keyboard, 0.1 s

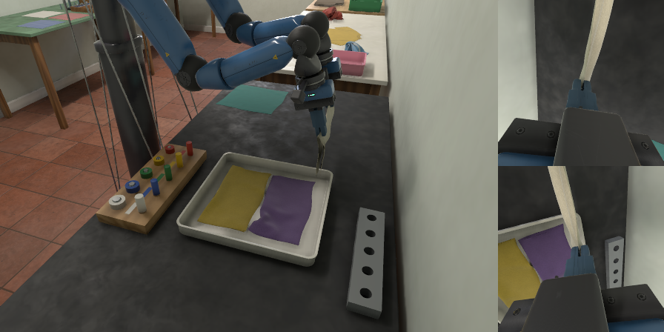R 189 414 748, 29 95 -10, 91 -31 -29, 2. L 246 414 922, 30 95 -10, -90 31 30, 3. Base. Camera 594, 0 58 82, 100 0 0

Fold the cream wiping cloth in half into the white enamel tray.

R> x2 L> z3 B 0 -25 0.0
